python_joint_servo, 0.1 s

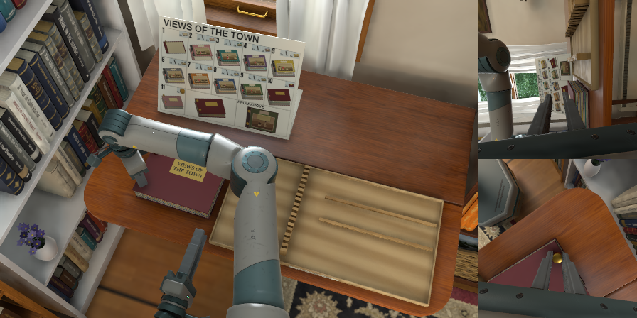R joints 84 24 -81 81 -96 95 -45, 695 -104 65, 0 0 -100, 98 19 0, 21. L joints 19 2 -74 123 -42 -57 -39, 462 -212 94, 80 -60 1, -3 -6 -100, 24. Torso joints 572. Base. Camera -27 -204 1305, 48 -12 -87, -32 -94 -4
right.servo_j([1.472, 0.414, -1.412, 1.406, -1.678, 1.654, -0.779])
right.gripper.move(0.021)
left.servo_j([0.334, 0.036, -1.289, 2.145, -0.725, -0.998, -0.681])
left.gripper.move(0.024)
torso.move(0.572)
base.move(0.000, 0.000, 0.000)

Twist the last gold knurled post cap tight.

right.servo_j([1.458, 0.412, -1.394, 1.407, -1.693, 1.667, -0.178])
right.gripper.move(0.000)
